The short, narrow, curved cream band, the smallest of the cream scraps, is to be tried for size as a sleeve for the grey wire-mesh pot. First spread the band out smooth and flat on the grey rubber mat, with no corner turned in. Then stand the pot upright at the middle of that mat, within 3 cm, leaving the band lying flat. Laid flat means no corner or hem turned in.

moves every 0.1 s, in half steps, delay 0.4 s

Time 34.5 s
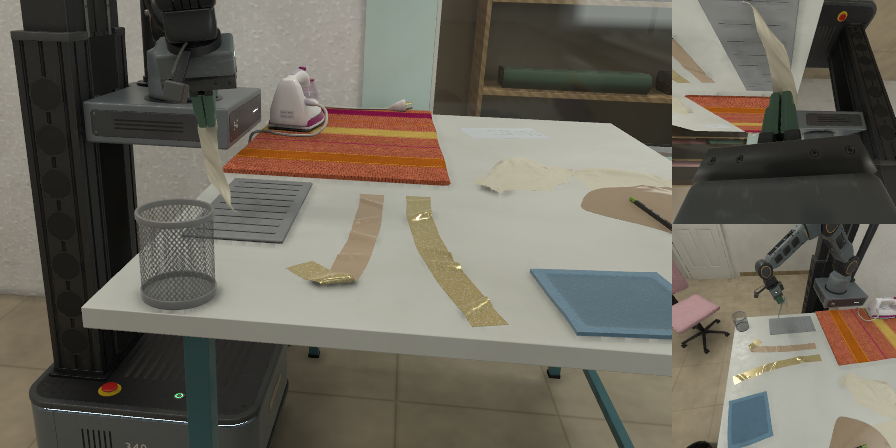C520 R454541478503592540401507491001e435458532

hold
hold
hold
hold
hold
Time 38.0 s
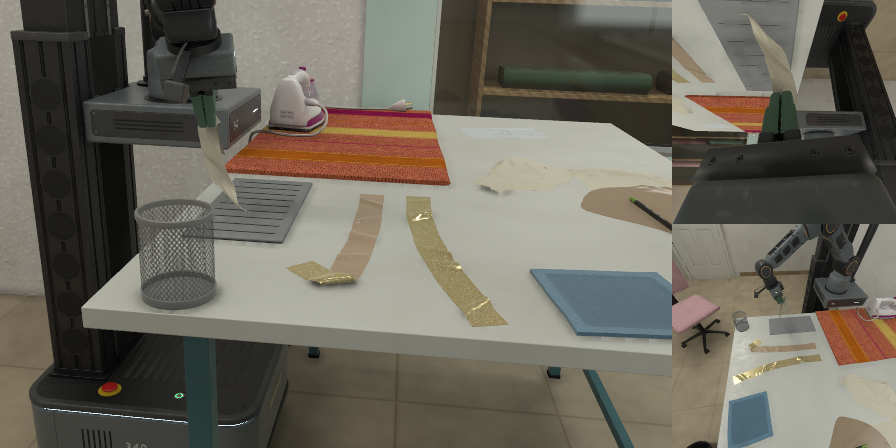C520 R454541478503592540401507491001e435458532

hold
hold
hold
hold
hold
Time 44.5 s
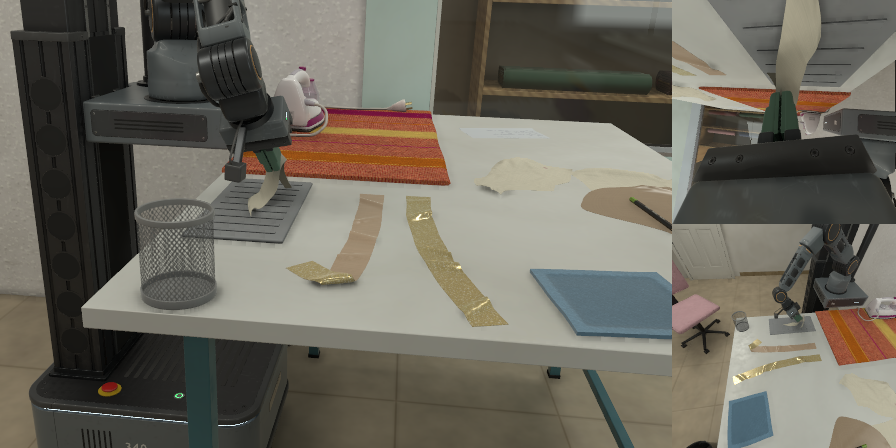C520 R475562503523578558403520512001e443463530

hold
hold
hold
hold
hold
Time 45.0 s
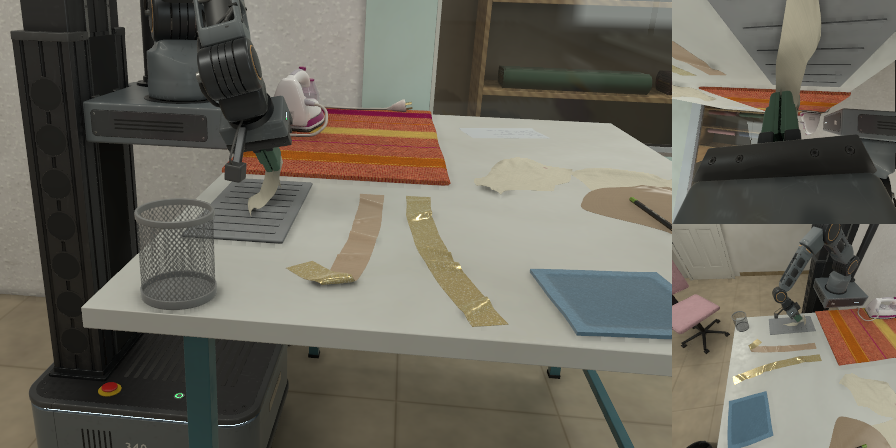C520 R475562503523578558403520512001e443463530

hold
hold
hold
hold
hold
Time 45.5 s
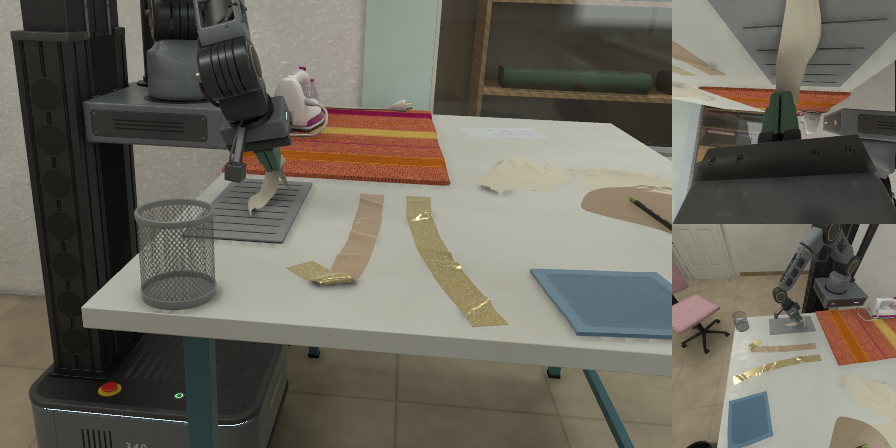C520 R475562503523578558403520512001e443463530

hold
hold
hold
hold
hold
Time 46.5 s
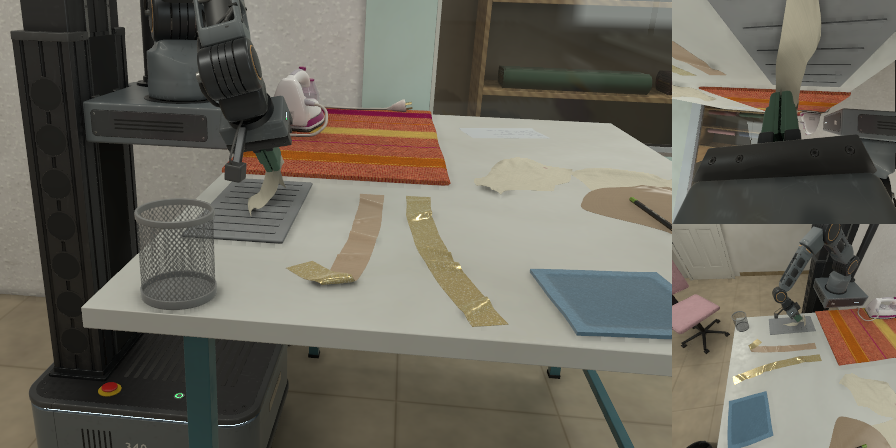C520 R475562503523578558403520512001e443463530

hold
hold
hold
hold
hold
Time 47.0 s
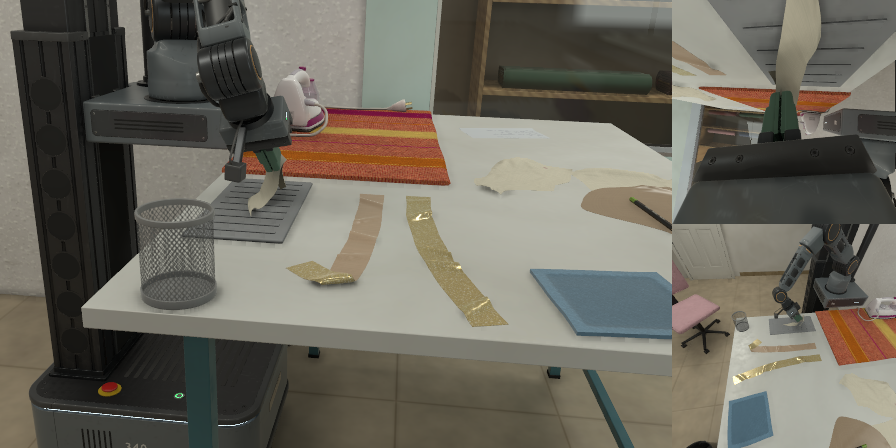C520 R475562503523578558403520512001e443463530

hold
hold
hold
hold
hold
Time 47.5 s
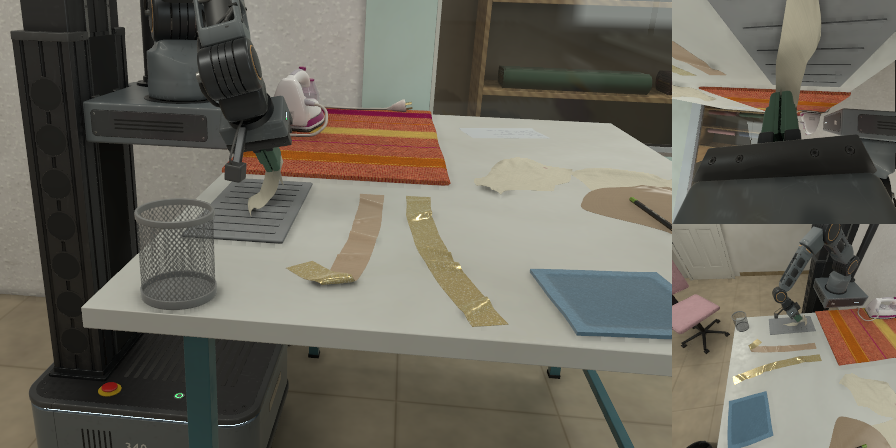C520 R475562503523578558403520512001e443463530

hold
hold
hold
hold
hold
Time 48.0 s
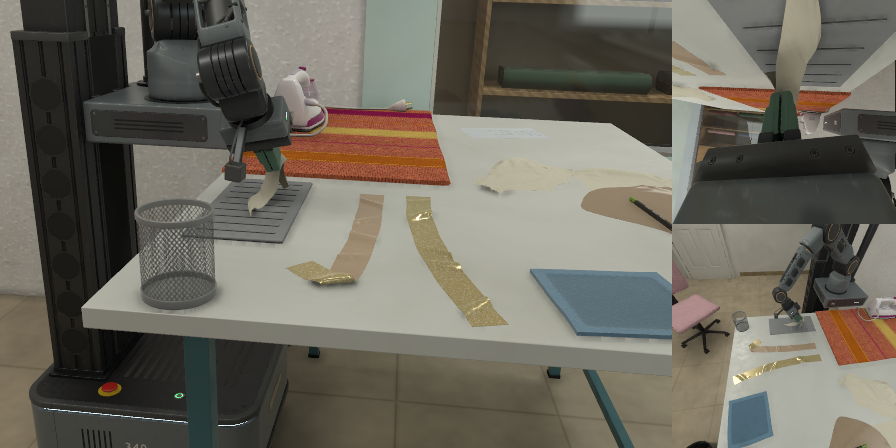C520 R475562503523578558403520512001e443463530

hold
hold
hold
hold
hold
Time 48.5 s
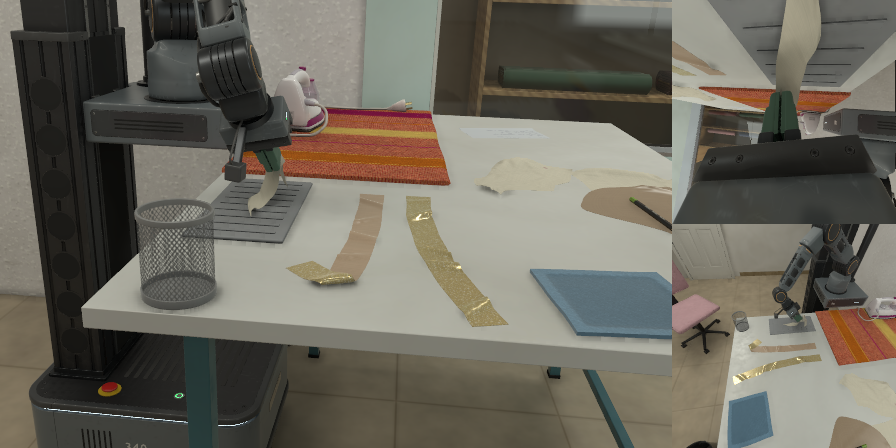C520 R475562503523578558403520512001e443463530

hold
hold
hold
hold
hold
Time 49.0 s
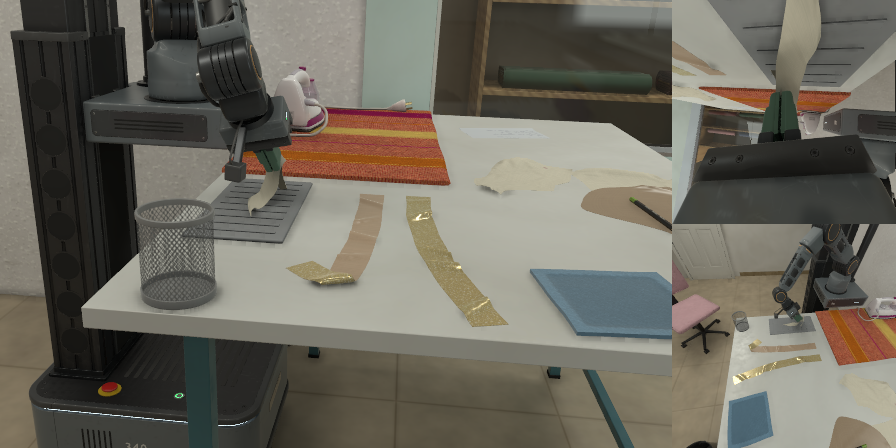C520 R475562503523578558403520512001e443463530

hold
hold
hold
hold
hold
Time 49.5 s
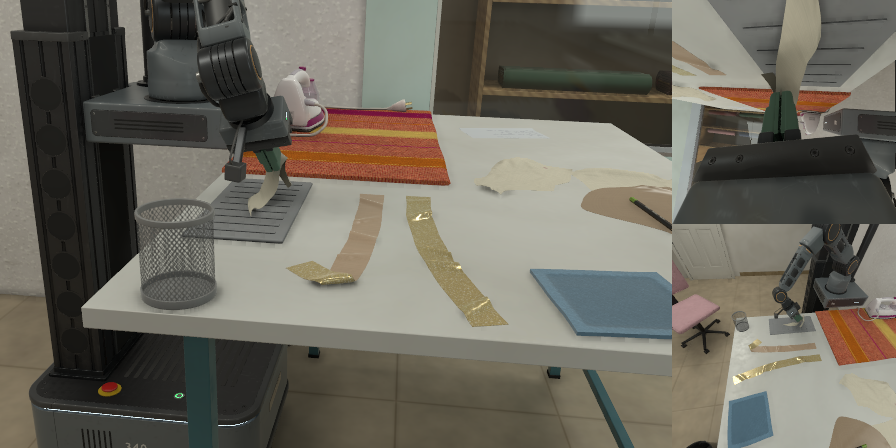C520 R475562503523578558403520512001e443463530

hold
hold
hold
hold
hold
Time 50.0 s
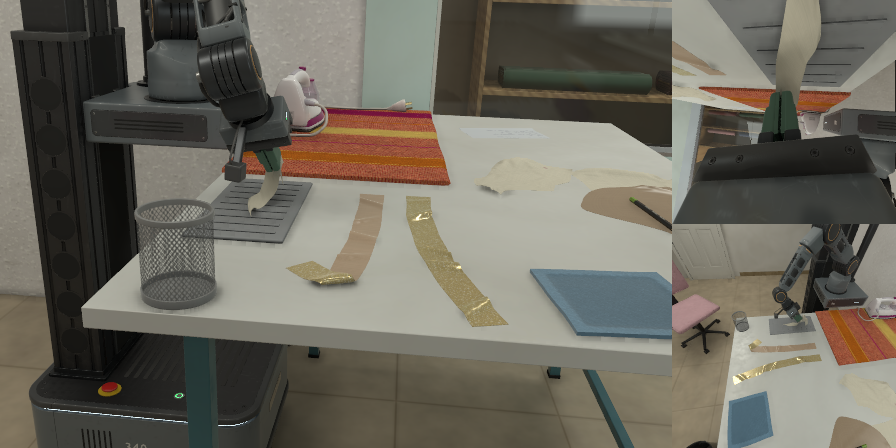C520 R475562503523578558403520512001e443463530

hold
hold
hold
hold
hold
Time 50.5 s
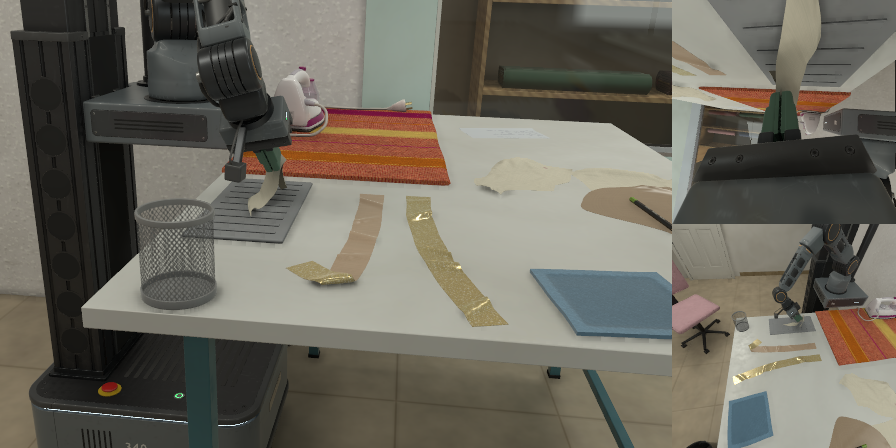C520 R475562503523578558403520512001e443463530

hold
hold
hold
hold
hold
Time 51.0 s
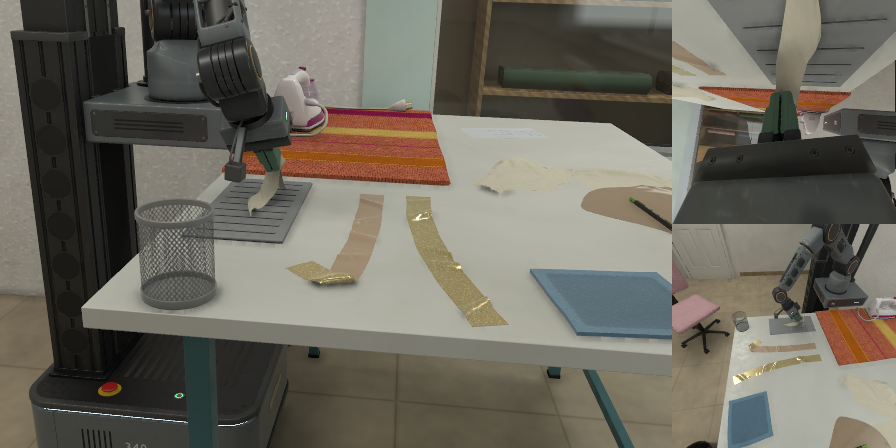C520 R475562503523578558403520512001e443463530

hold
hold
hold
hold
hold
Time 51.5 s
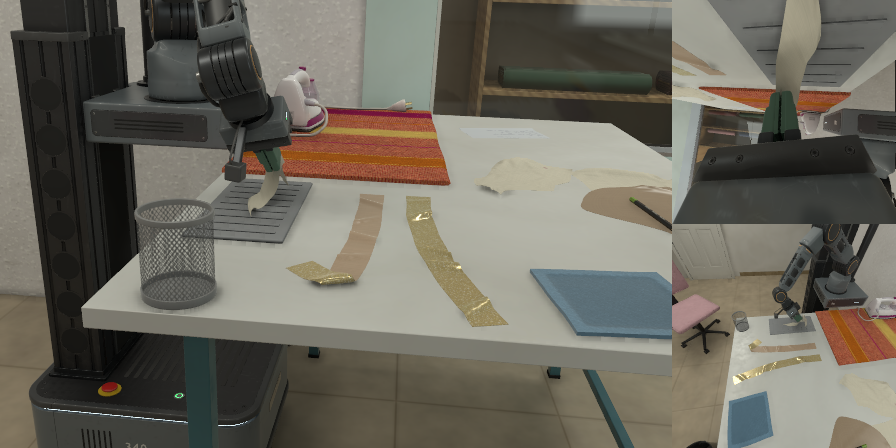C520 R475562503523578558403520512001e443463530

hold
hold
hold
hold
hold
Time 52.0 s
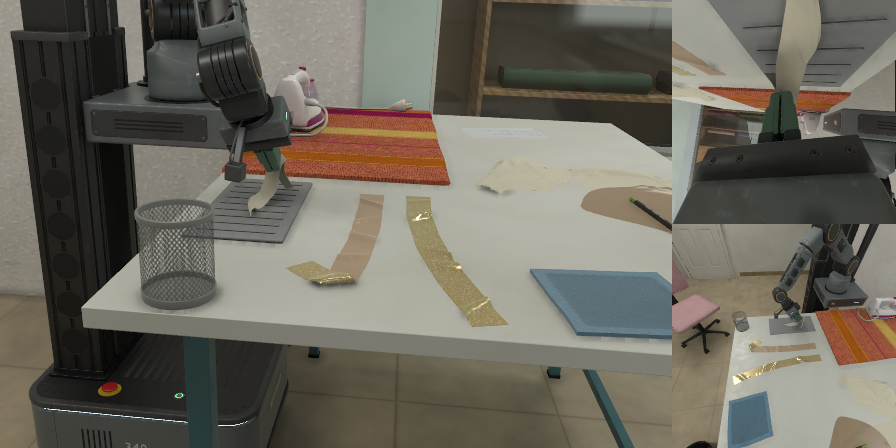C520 R475562503523578558403520512001e443463530

hold
hold
hold
hold
hold
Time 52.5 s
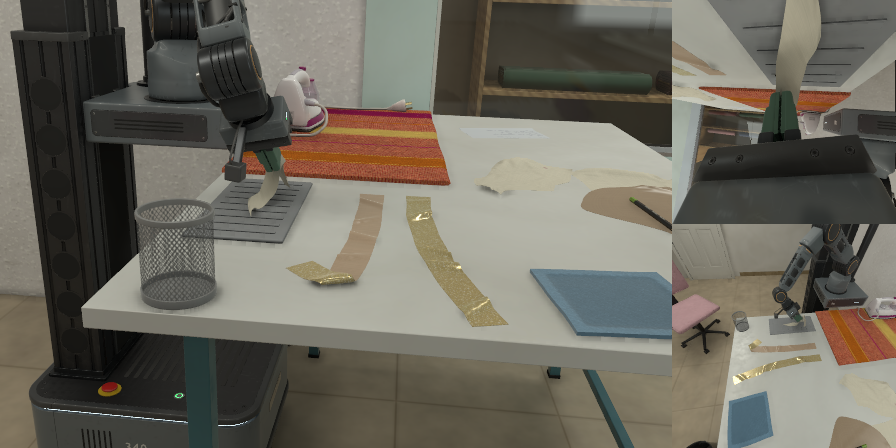C520 R475562503523578558403520512001e443463530

hold
hold
hold
hold
hold
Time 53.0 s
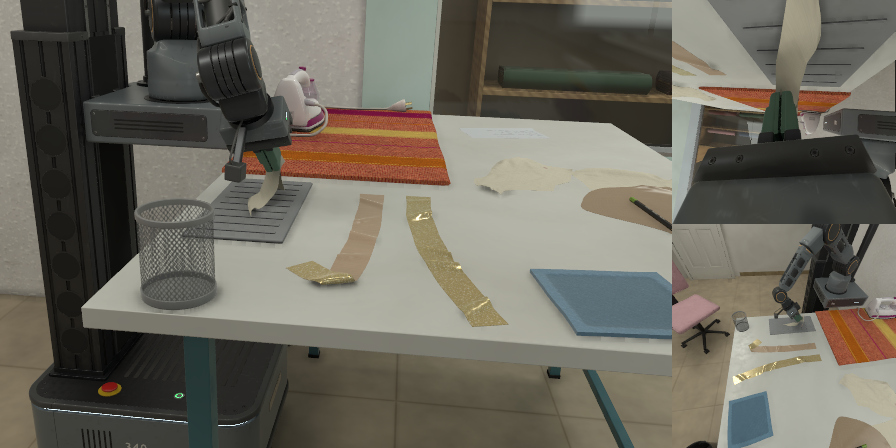C520 R475562503523578558403520512001e443463530

hold
hold
hold
hold
hold
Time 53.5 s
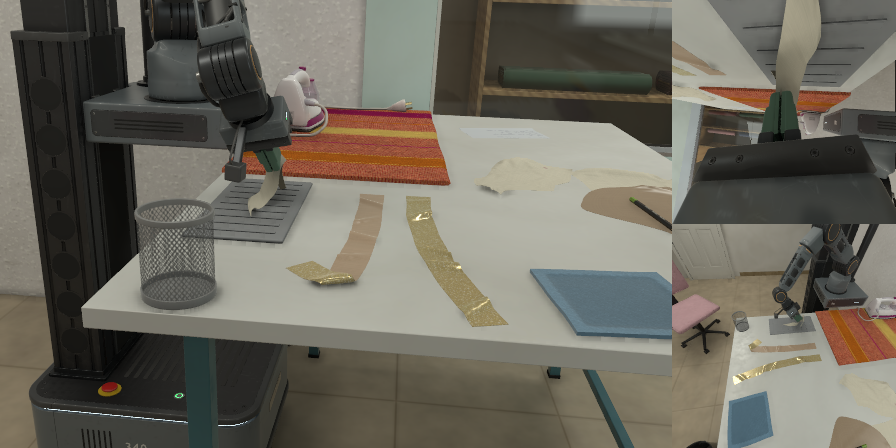C520 R475562503523578558403520512001e443463530

hold
hold
hold
hold
hold
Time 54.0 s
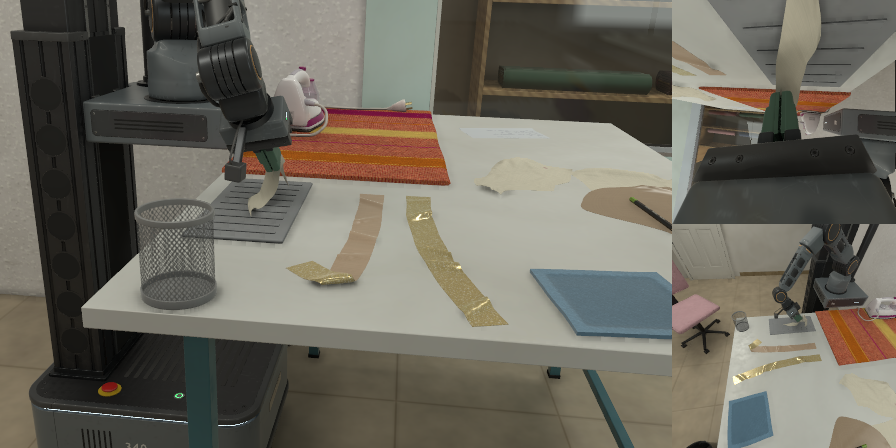C520 R475562503523578558403520512001e443463530

hold
hold
hold
hold
hold
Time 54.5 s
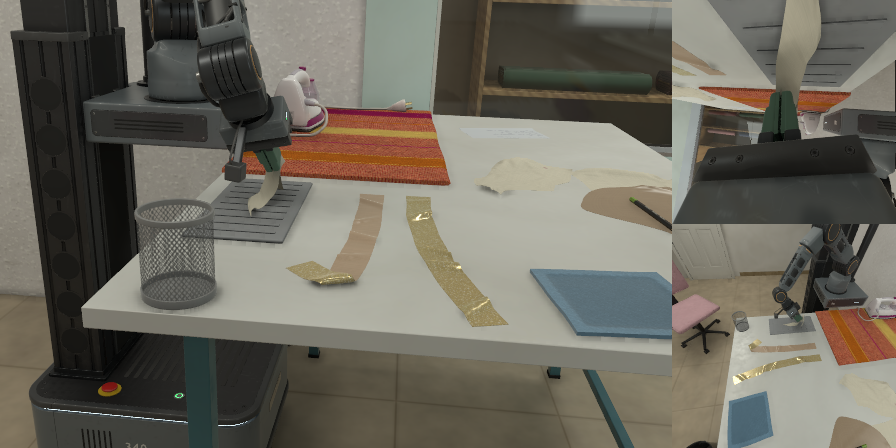C520 R475562503523578558403520512001e443463530

hold
hold
hold
hold
hold
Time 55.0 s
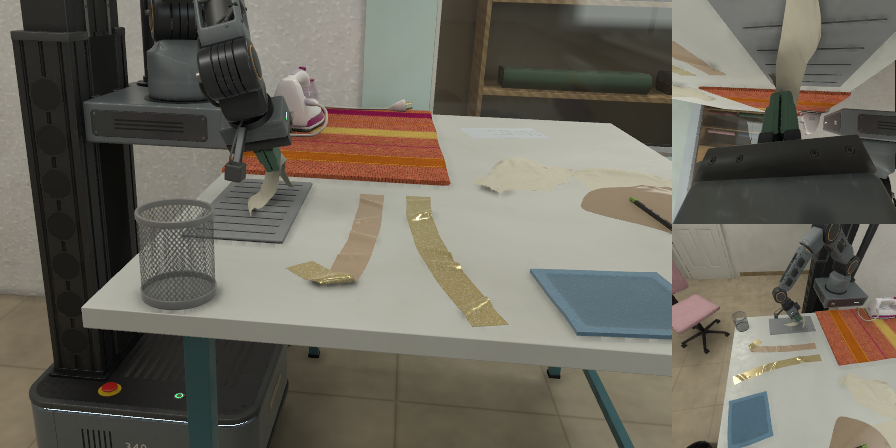C520 R475562503523578558403520512001e443463530

hold
hold
hold
R506502497501516501500
R510504496504530501500
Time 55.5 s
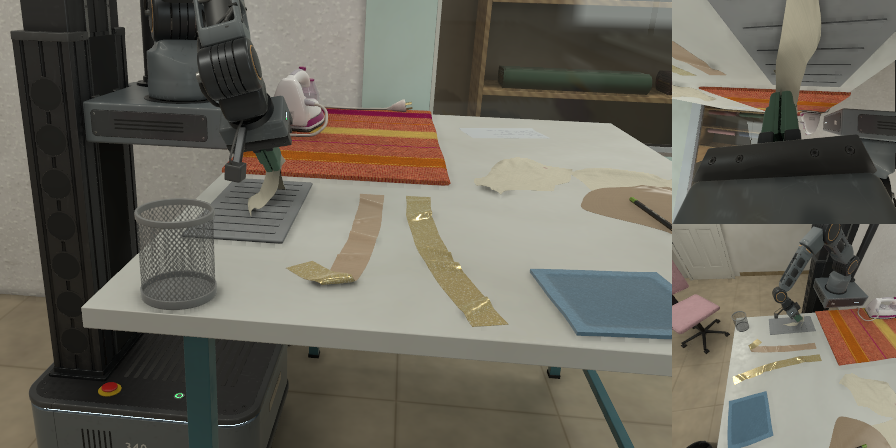C520 R475562503523578558403520512001e443463530

R511504494506536503500
R511504494506536503500
R513504496506536503500
R511504497506534503500
R511504497504534501500
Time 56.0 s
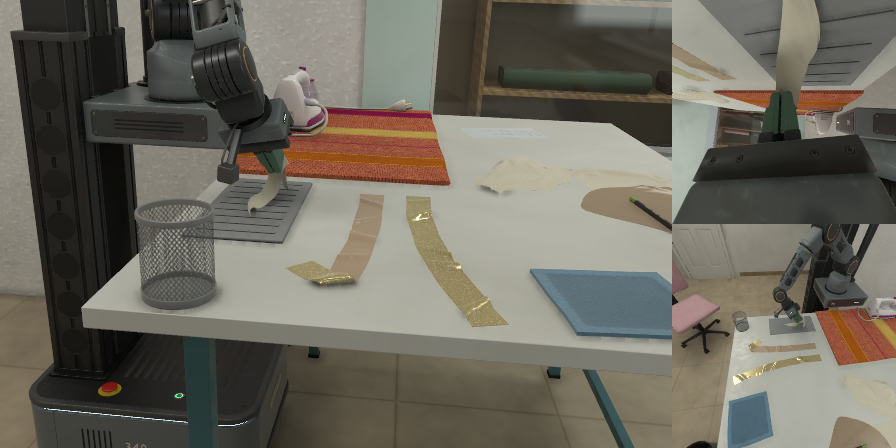C520 R476563502532577555406518529001e442463530

R513506496506536500500
R513504496506536500500
R510506498506532500500
R506508506503512506500
R500512514500490511500
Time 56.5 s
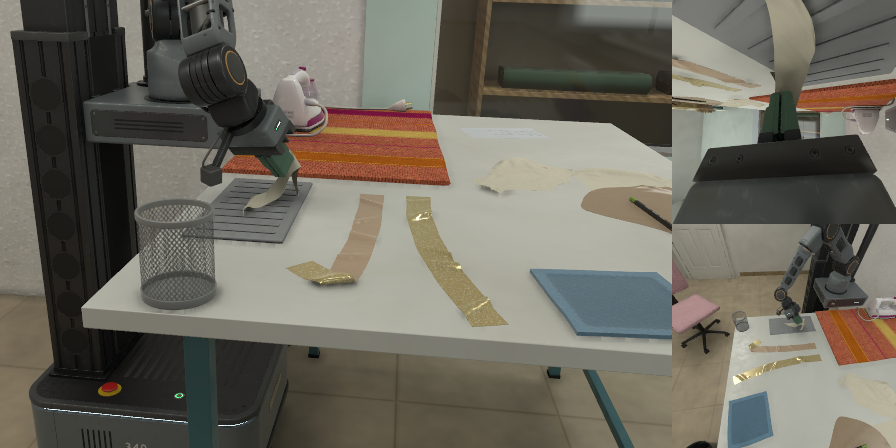C520 R480564501548575546421514560001e440462530

R497514520497476514500
R495516523496470516500
R495516523497468517500
R495516523499468518500
R495516523497470520500
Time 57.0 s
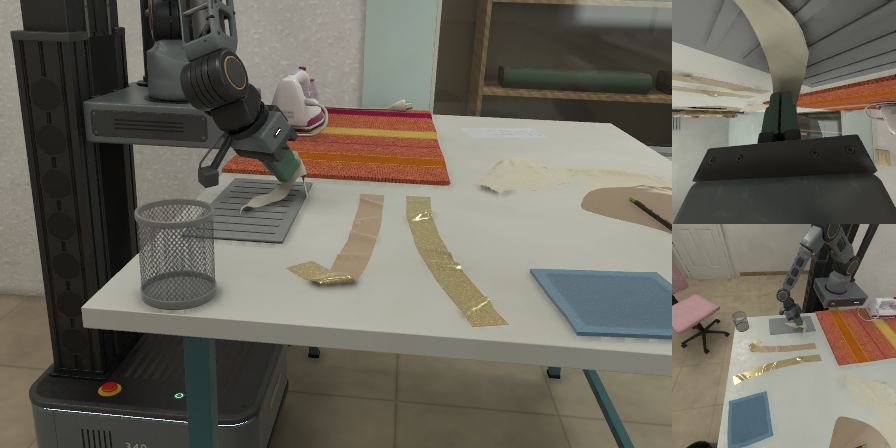C520 R481567503545578544423508563001e442462531

R496516521497472517500
R497510514499482510500
hold
hold
hold
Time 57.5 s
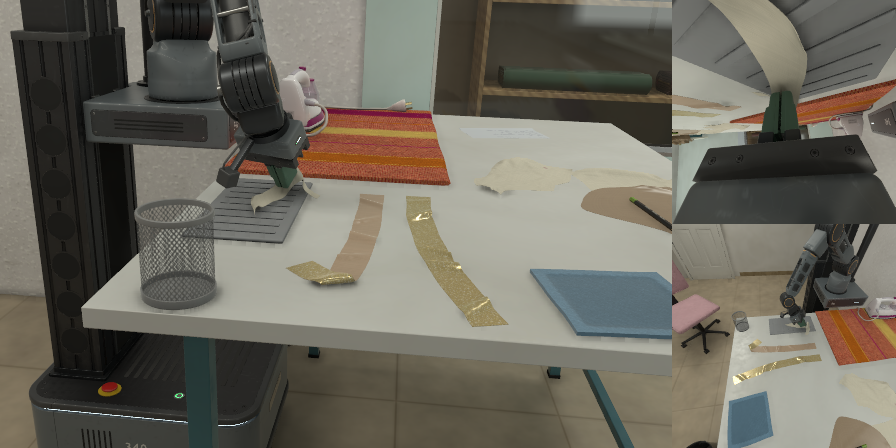C520 R479571509517584551408495539001e448464532

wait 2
R493502504489492509500
R487504507479484516500
R485504510476480516500
R483504509475480514500
R483504509473482513500
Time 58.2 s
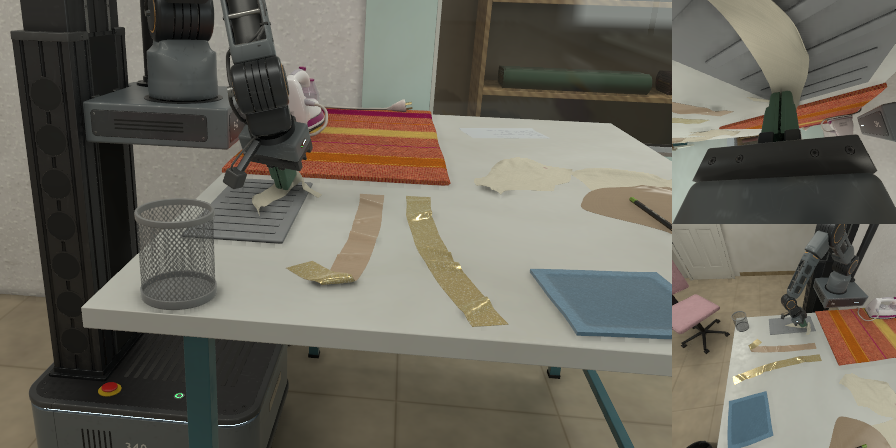C520 R479572510511586549406492534001e450463533

R483504509473482510500
R479502507473482507500
R475500509472482503500
R475500509472480500500
R476502507470480499500
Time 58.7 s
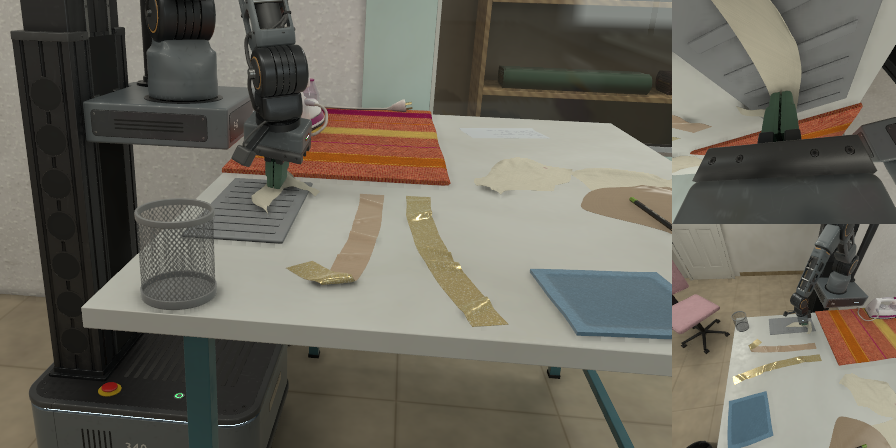C520 R474573513493596527403487520001e452456541

R482504504472482495500
R487504504473482490500
R492506503473482488500
R496506501476482488500
R499504504487488490500
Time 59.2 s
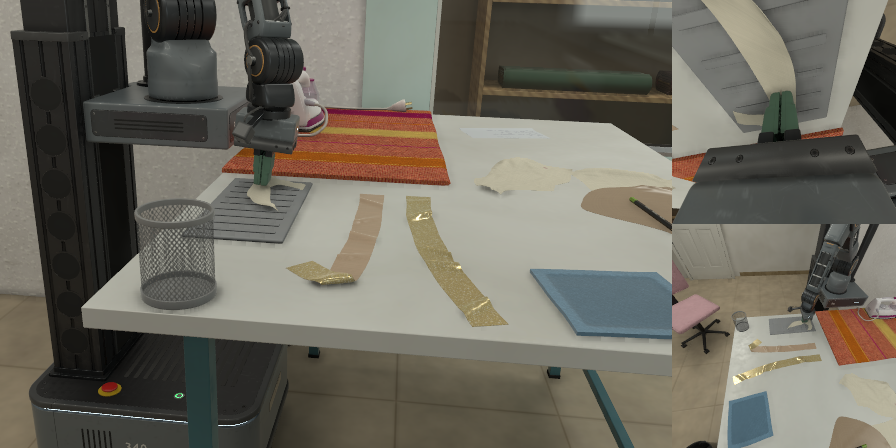C520 R468574514491600499401491505001e450450548

hold
hold
hold
R499502499
R500506500
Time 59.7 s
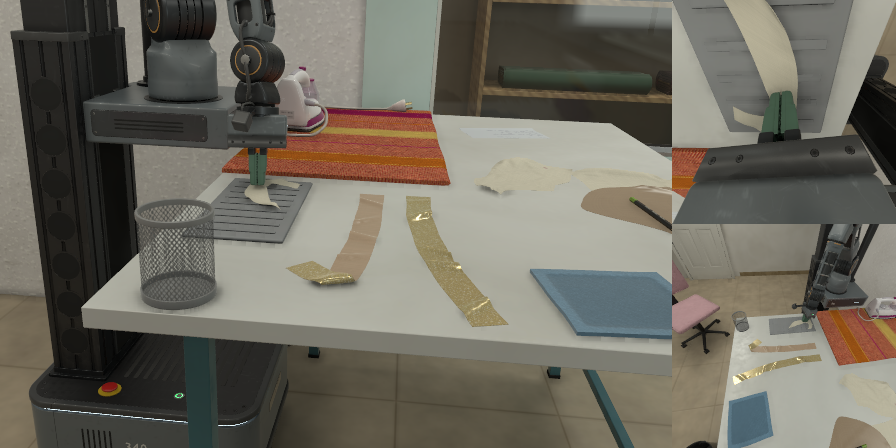C520 R467575515501598482400500494001e448447550

R500510500
R500500500
R500498500
hold
hold
hold
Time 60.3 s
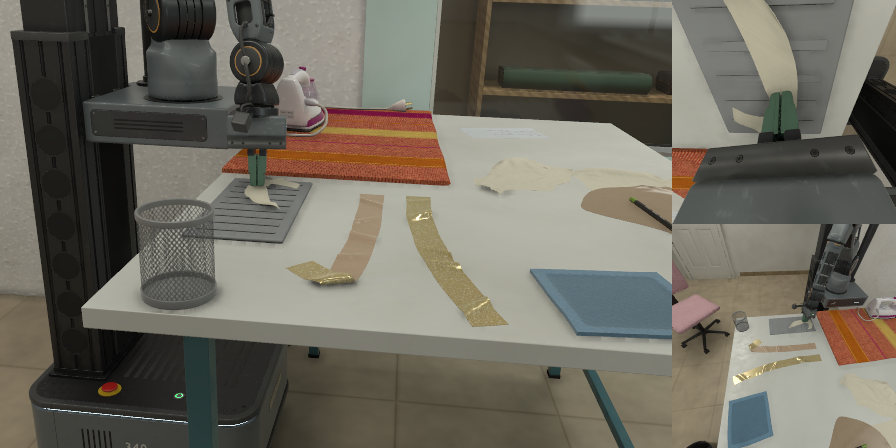C520 R467575515501598482400500494001e449448550

hold
R500500500500500500511
hold
R500502500
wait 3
R500500500500500500512
hold
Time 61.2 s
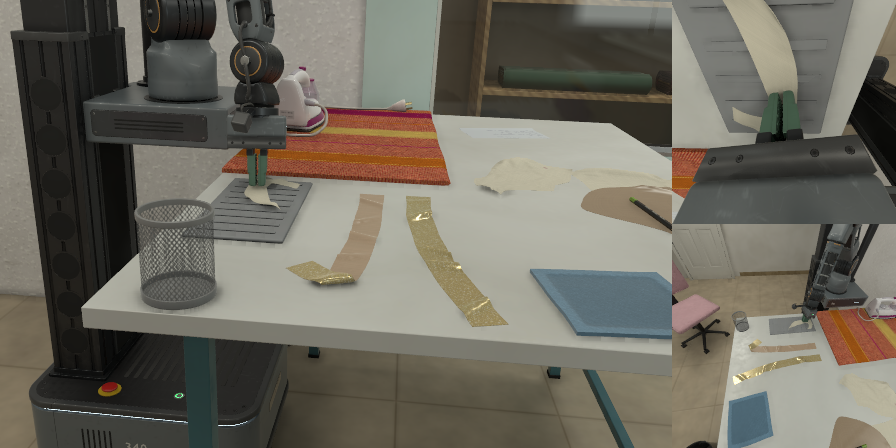C520 R467575515501598482400500494011e449448550

hold
hold
hold
hold
hold
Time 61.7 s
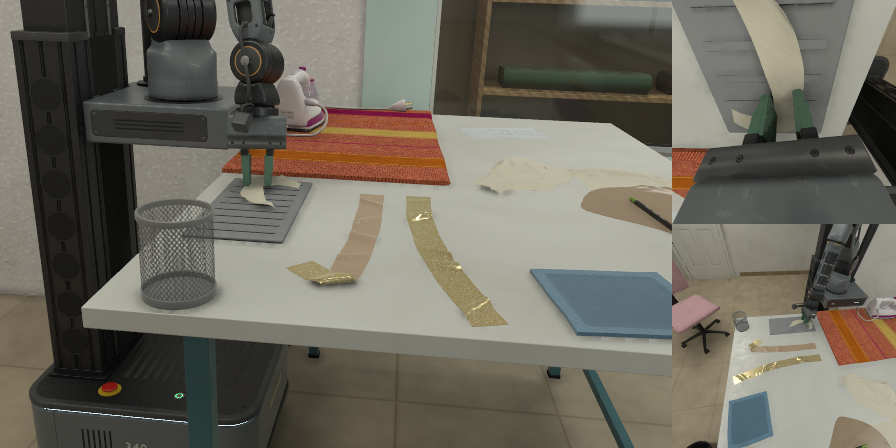C520 R467575515501598482400500494023e449448550

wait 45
R500486497
R501470493500500500540
R501458484500498500540
R502452475500494500540
R504448467497492500540
R505448466497492500540
R504456470500494500540
R503468477500496500539
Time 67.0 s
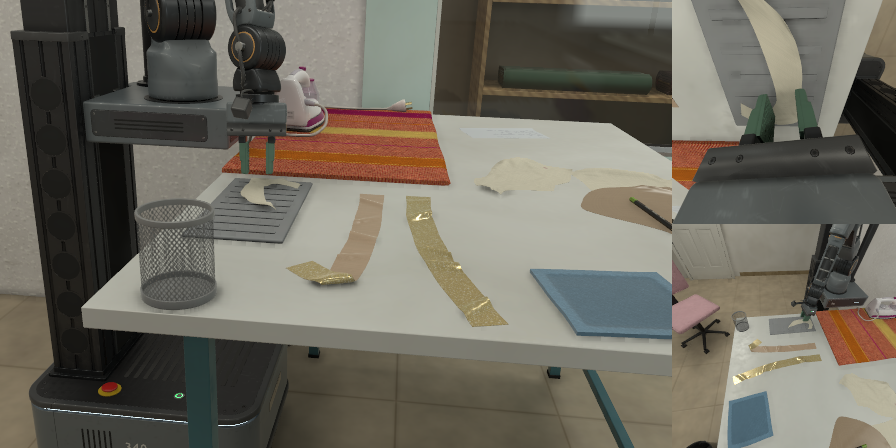C520 R467567512501598482400500492037e444443555

R501482487
hold
hold
hold
hold
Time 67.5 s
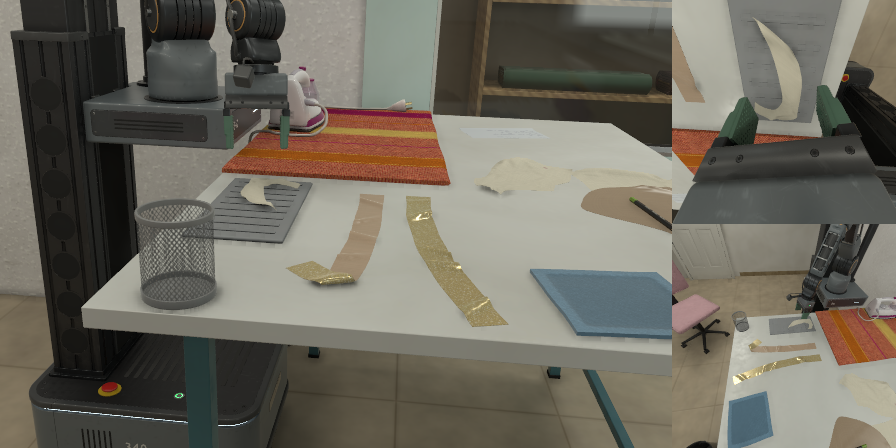C520 R468556505502598481401500487082e440440558

hold
R495492470497504500500
R493482438494508500500
R492476419494510500500
R490472412494512500500
R489472408493512502500
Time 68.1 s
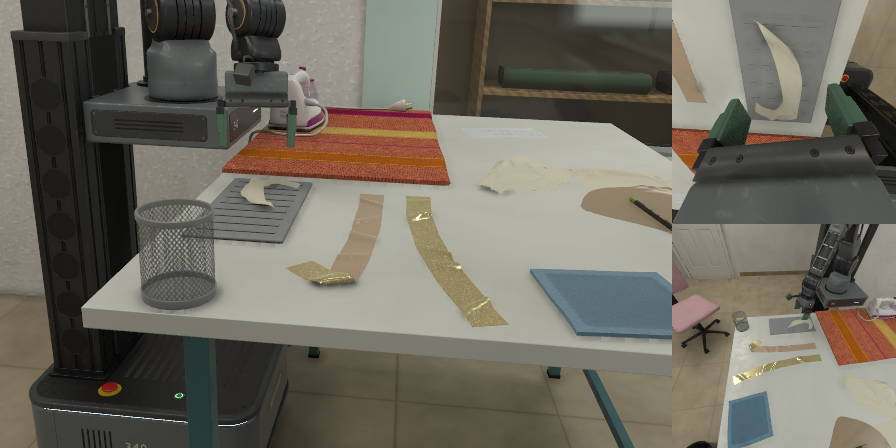C520 R468556503502598480401500488094e440441558

R490474407493510502500
R489478405493510502500
R489482405493510502500
R489486405493508502500
R489488405493508502500
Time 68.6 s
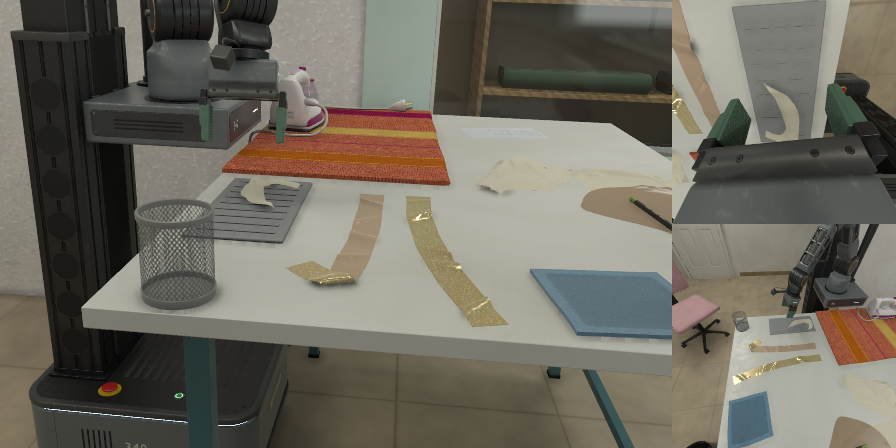C520 R465548479499597475400499499094e439445550

R489492403493508502500
R490498404493508502500
R489502405493506502500
R489502405492506500500
R490502404490506499500
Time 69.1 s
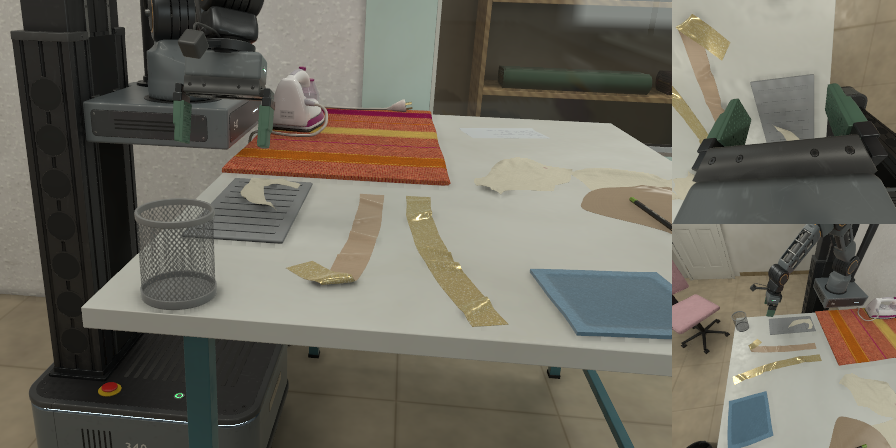C520 R461545453495595470400497507094e440455537

R490502407487506499500
R492502419486506497500
R493500438486504497500
R498500467
R500500489
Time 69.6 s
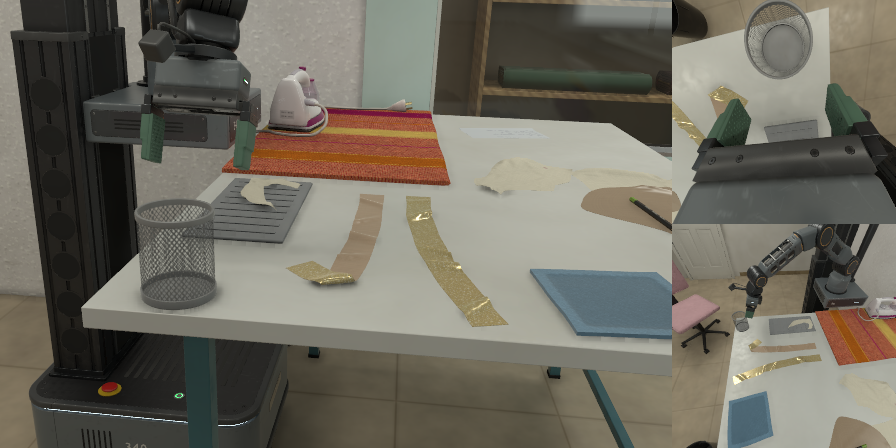C520 R458545427493593463401498514094e440472523

R501500499
hold
hold
hold
R497510492
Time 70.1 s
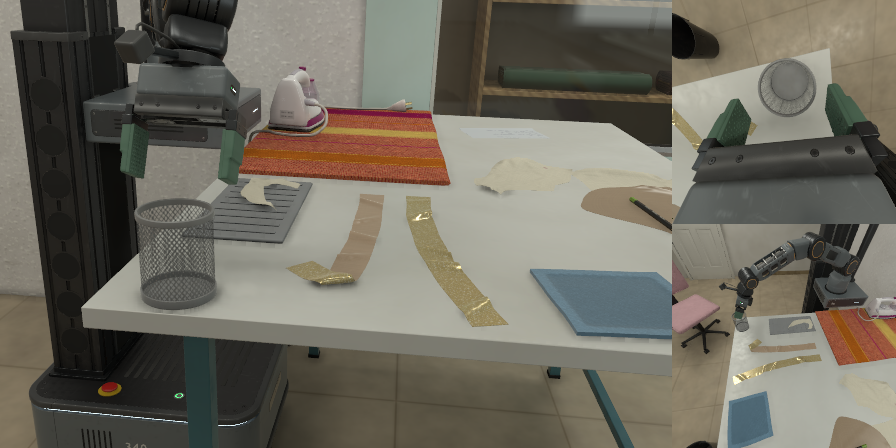C520 R457545418493590457401500516094e440480519

R494524483
R494534483499500499500
R496538487
R497538492
R499540496
R500534497
R500528497
